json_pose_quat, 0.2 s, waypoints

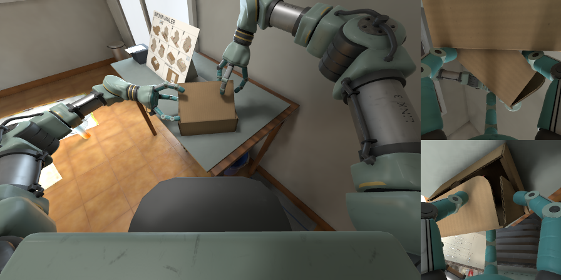R 589 -63 163, -15 25 -96, -81 -58 -2, 72, tips 0 -44 147, 38 22 147, -38 22 146. L 536 117 130, -8 -98 -21, 87 3 -49, 101, tips 0 57 147, 51 -31 147, -51 -29 147. Base. Head 0 54. Camera 100 1 485, 59 0 -81, 0 -100 0
{"right": {"position": [0.589, -0.063, 0.163], "rotation": [0.075, -0.880, 0.452, 0.124], "gripper": 0.072, "thumb": [0.000, -0.044, 0.147], "index": [0.038, 0.022, 0.147], "middle": [-0.038, 0.022, 0.146]}, "left": {"position": [0.536, 0.117, 0.130], "rotation": [0.293, 0.416, 0.656, -0.558], "gripper": 0.101, "thumb": [0.000, 0.057, 0.147], "index": [0.051, -0.031, 0.147], "middle": [-0.051, -0.029, 0.147]}, "base": [0.000, 0.000, 0.000], "head": [-0.003, 0.937]}

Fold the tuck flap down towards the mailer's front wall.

{"right": {"position": [0.573, -0.065, 0.151], "rotation": [0.099, -0.886, 0.448, 0.069], "index": [0.038, 0.021, 0.147], "middle": [-0.038, 0.021, 0.147]}, "left": {"position": [0.535, 0.117, 0.124], "rotation": [0.298, 0.426, 0.654, -0.550], "gripper": 0.114, "thumb": [0.000, 0.055, 0.147], "index": [0.076, -0.027, 0.142]}, "head": [-0.006, 0.936]}
